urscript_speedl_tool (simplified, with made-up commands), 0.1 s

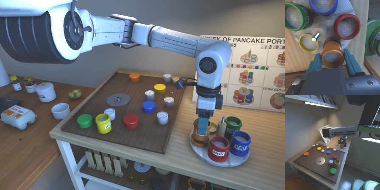R 175 441 499, 0 100 0, -31 0 -95, 56. Base. Camera 531, -3 54 84, 100 5 0

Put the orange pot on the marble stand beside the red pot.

speedl(in_tool([0.000, -0.003, 0.054, 0.00, 0.00, 0.00]), a=5)
rq_move(121)
set_base([0.000, 0.000, 0.00])
